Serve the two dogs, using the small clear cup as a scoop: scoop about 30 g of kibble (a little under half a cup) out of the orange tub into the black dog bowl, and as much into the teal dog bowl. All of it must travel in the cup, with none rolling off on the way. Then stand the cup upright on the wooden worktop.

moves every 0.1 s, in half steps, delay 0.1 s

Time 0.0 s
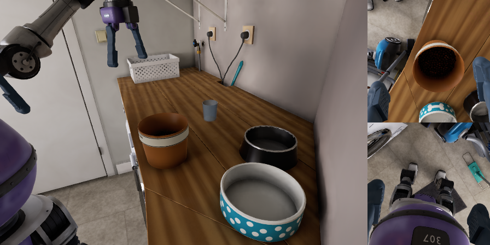C527 R419538322500600500449500414100e376497255 L460530396500600500550500586100e412478461

hold
L502500502
L506502506500502498500
L512506516502504496500
L519510528504504492500e492506510
L525514537506506490500e486504512
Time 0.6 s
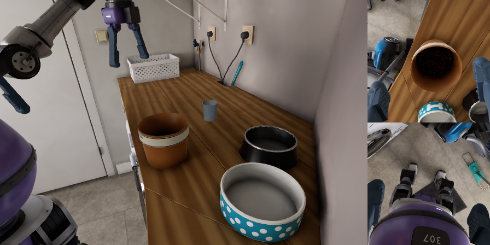C527 R419538322500600500449500414100e376497255 L461531398501600501552499585100e412479462

L531518547508510488500e486510516
L537522557512514486500e487516520
L540526567514516486500e485520522
L542530575516518486500e483522524
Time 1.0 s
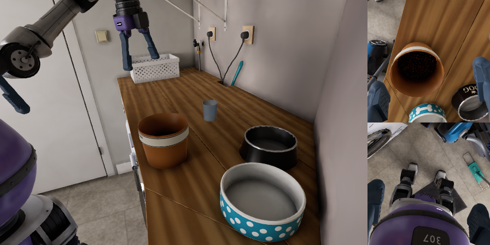C527 R419538322500600500449500414100e376497255 L468535408510599506557489581100e409482465

L542534581520522485500e483526526
L540538583524526485500e485530526
L540542585526530485500e485534526
L538546585530532489500e487538526
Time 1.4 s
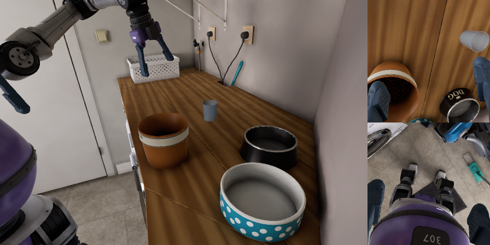C527 R419538322500600500449500414100e376497255 L477542426523596517568472568100e406488471

L534548581532536491500e491540522
L534550573536540493500e491542522
L532552563538542495500e495544520
L529552553540544499500e498548518
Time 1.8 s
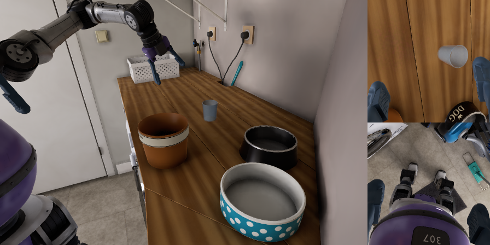C527 R419538322500600500449500414100e376497255 L485553444535589530581455538100e403497477

L529550543542548501500e500548516
L529550529542550501500e504550512
L526546517542550503500e506542508
L526542505542550503500e506538506
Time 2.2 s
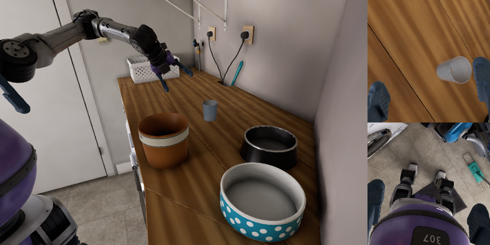C527 R419538322500600500449500414100e376497255 L491565453548578541587450493100e403508480

L526538495542550503500e508538504
L524534485542548503500e514538500
L523528477540546503500e516536498
L521522471538544503500e516528496
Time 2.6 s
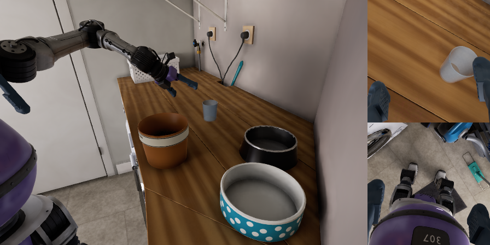C527 R419538322500600500449500414100e376497255 L497573453562566543576463446100e405516481

L519518470536540501500e512522498
L515516470534536501500e514522496
L513512470530532499500e512516496
L509508472524528499500e510512496
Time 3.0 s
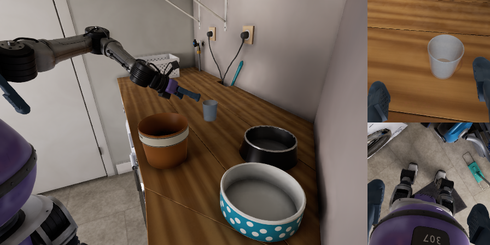C527 R419538322500600500449500414100e376497255 L502578446574555539555484418100e408522480

L507508476520522499500e508510498
L505504480514516500500e508510498
L504502488510510500500
L502502494
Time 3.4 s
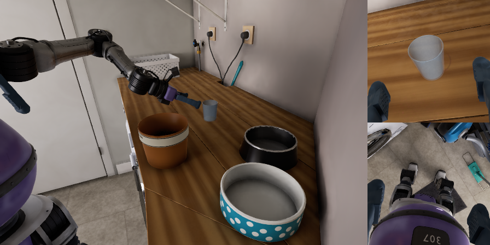C527 R419538322500600500449500414100e376497255 L503579441580549534540498408100e410524479

hold
L500500500500500500500
hold
hold
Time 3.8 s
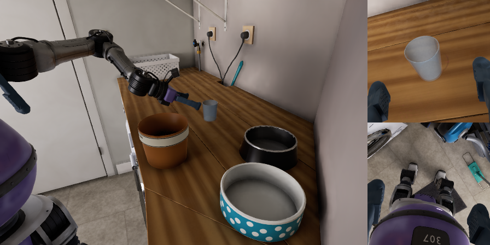C527 R419538322500600500449500414100e376497255 L504579440581548533538500407100e411524479

L510516510506500486488
L519532520511500474500
L523538521511500470500
L521534521511500470500
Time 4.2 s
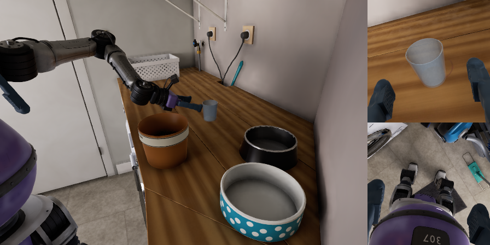C527 R419538322500600500449500414100e376497255 L506584443586536535538500407088e413525478

L510520512508500482500
L502506502502500494500
hold
hold
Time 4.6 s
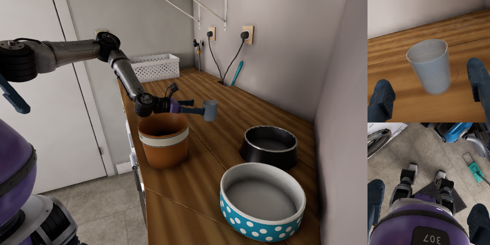C527 R419538322500600500449500414100e376497255 L508587445590524537538500407088e417528475

L516508506
L530516511
L534518513
L534516513
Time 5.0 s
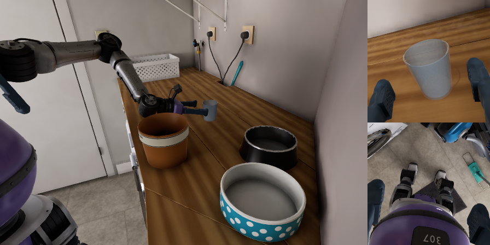C527 R419538322500600500449500414100e376497255 L513590446590524537538500407088e419529474

L534516511
L534518513
L534518511
L532516511
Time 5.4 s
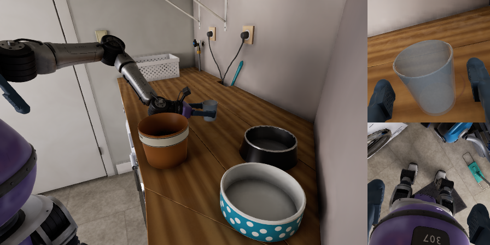C527 R419538322500600500449500414100e376497255 L521593449590524537538500407088e423531472

L518508508
hold
L500500500
L500500500500500500462
hold
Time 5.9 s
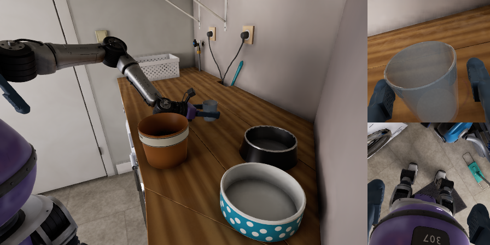C527 R419538322500600500449500414100e376497255 L524595451590524537538500407088e425532470

hold
hold
hold
hold
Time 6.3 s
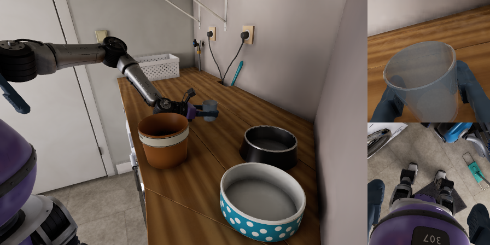C527 R419538322500600500449500414100e376497255 L524595451590524537538500407056e425532470

hold
hold
L494474490500502502500
L485448478498502506500
L473438459494502514500
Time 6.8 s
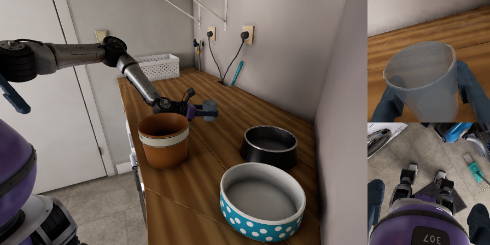C527 R419538322500600500449500414100e376497255 L523593450590525536537500407056e424532471

L462442439493504520500
L456444429493506522500
L454444425493506524500
L454444423493504524500
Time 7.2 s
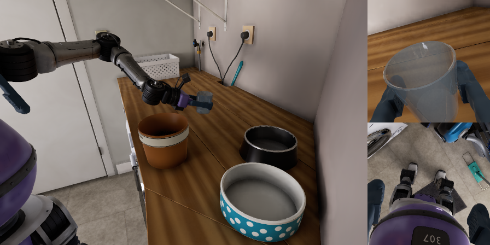C527 R419538322500600500449500414100e376497255 L516580438587539532535500406056e418527475

L454444423493504524500
L454448421491504526500
L452450419491504528500
L448454417491504530500
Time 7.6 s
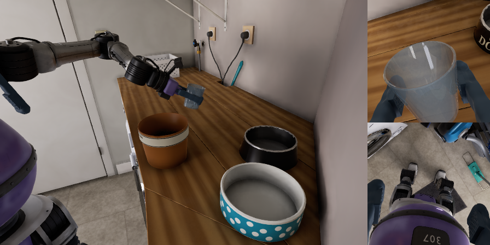C527 R419538322500600500449500414100e376497255 L505568421578556526531500405056e420527474

L446462417491504530500
Re500500500 L442476415491504532500e551492457
L438490414489502536500
L436508416489502538500
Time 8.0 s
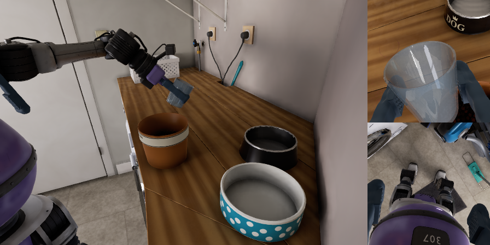C527 R419538322500600500449500414100e376497255 L493560402564575519528500404056e429526467

L440524424489502538500
L463520453493502524500
hold
hold
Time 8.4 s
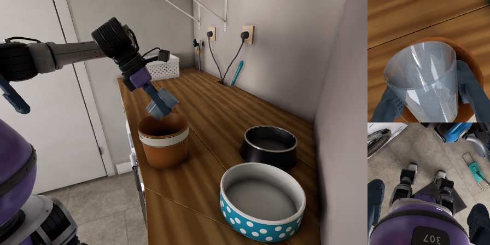C527 R419538322500600500449500414100e376497255 L481562387544589512526500403056e438526457

hold
hold
hold
L486508498495498524500
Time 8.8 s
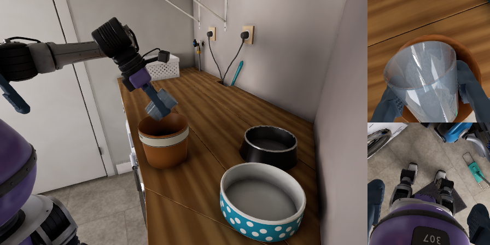C527 R419538322500600500449500414100e376497255 L481563387544589511526500403056e438526457

L472514497487498550500
L472518495484498560500
L478518495484500560500
L482520494483500558500
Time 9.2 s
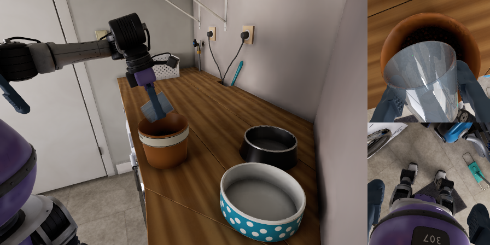C527 R419538322500600500449500414100e376497255 L477565386515599504527500404056e439526457

L486524494485500556500
L490526496485500554500
L492528498485500552500
L494532500487500548500e515516476
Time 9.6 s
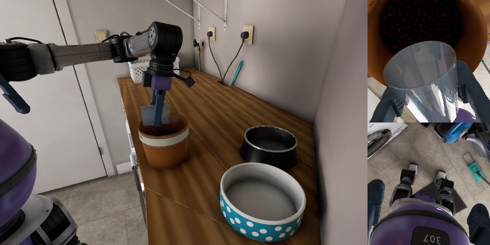C527 R419538322500600500449500414100e376497255 L473570385471595492527500404056e442529453

L496536500489500542500e515518474
L498540500491500532500e513522476
L500544500495500522500e510518482
L502540500500500506500
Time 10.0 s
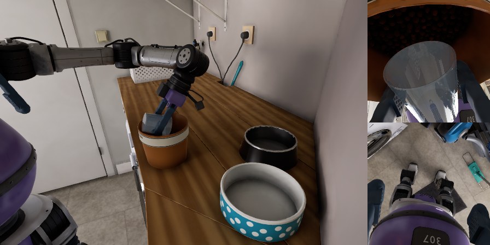C527 R419538322500600500449500414100e376497255 L473577385444582485527500404056e445533447

L504534500502500492500
L506530502504500482500
L508528504505500478500
L512524504505500480500
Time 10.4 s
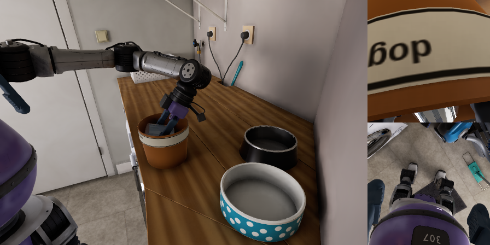C527 R419538322500600500449500414100e376497255 L473586385444582485527500404056e445535447

L516518504506500482500
L518512506504500486500
L520508505502500490500
L520506507504500492500
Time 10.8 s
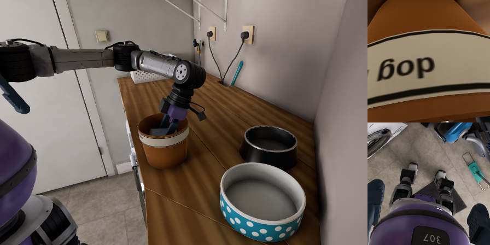C527 R419538322500600500449500414100e376497255 L476590386456589488526500404056e444535449

L522504505504500490500
L520502505504500486500
L516498504504500484500
L510494504505498478500
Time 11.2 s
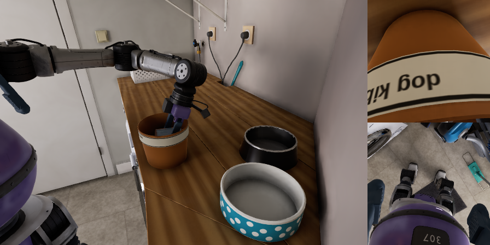C527 R419538322500600500449500414100e376497256 L480590387461592490526500404056e444534448

L504492502507498474500
L502490500507500470500
L500488500509500466500
L500486500511500462500
